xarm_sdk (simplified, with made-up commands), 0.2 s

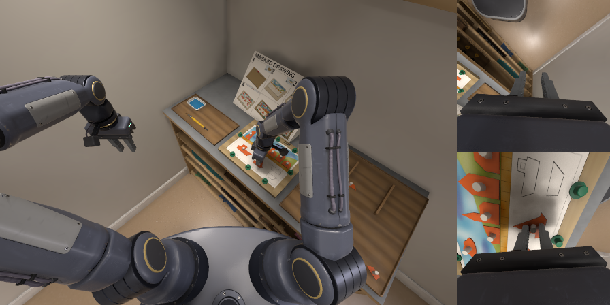R 492 -141 35, 0 0 -100, -88 48 0, 19. L 397 337 272, 0 0 -100, -1 100 0, 30. Base. Head 0 56. Camera 44 1 768, 56 0 -83, 0 -100 0
right.set_servo_cartesian([492.0, -141.2, 34.7, -180.0, 0.0, -118.8])
right.set_gripper_position(143)
left.set_servo_cartesian([397.4, 337.2, 272.0, 179.8, -0.2, -179.7])
left.set_gripper_position(232)
base.move(0.0, 0.0, 0.0)
head.move(0.0, 55.9)

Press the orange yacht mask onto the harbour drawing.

right.set_servo_cartesian([491.4, -141.7, 51.3, -180.0, 0.0, -119.0])
left.set_servo_cartesian([397.1, 337.1, 272.2, 179.8, -0.2, -179.7])
base.move(-0.1, -0.1, 0.0)
head.move(0.1, 55.9)
